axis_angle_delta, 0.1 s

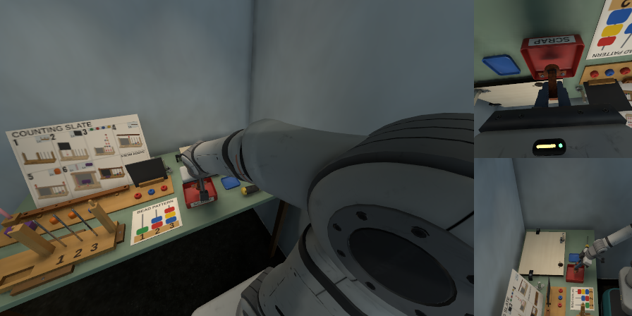R 472 57 100, 58 -1 -81, 3 100 0, 16. Base. Camera 3 113 515, 74 -34 -58, -42 -91 0

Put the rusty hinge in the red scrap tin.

position: 0.1 0.2 -1.6; gripper: 1.0
base: 0.0 0.0 0.0
